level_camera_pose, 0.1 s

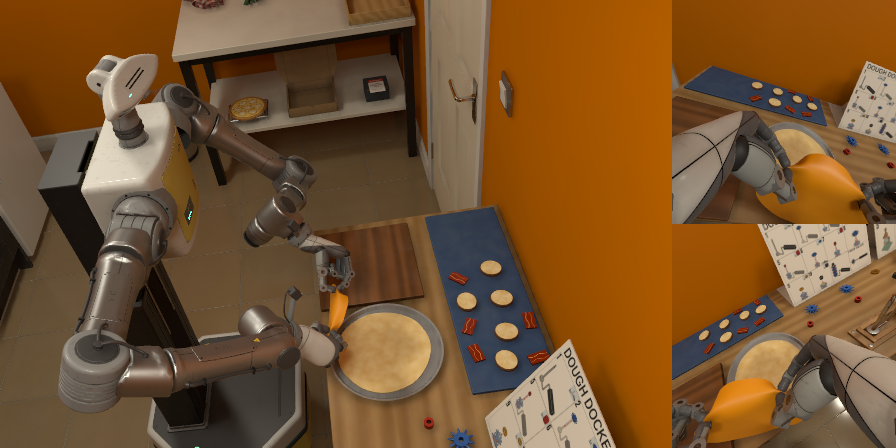R -147 1180 852, 13 67 73, 75 42 -52, 0, tips 17 34 122, 21 50 122, 7 49 68, -11 47 60. L -133 1179 974, 11 64 -76, -90 -26 -35, 0, tips 17 -35 122, 21 -51 122, 7 -49 68, -11 -47 60. Base. Camera 1330, -8 70 71, 99 12 0
R463795463513567573575542448000t500500500i500500500m500500500r500500500 L467795493511564424410474465000t500500500i500500500m500500500r500500500 B500500500

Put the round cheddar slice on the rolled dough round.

R471802462513569571575540447000t501517494i503487491r500499501 L475802492510566426410475465000t502482493i503514490m500500501
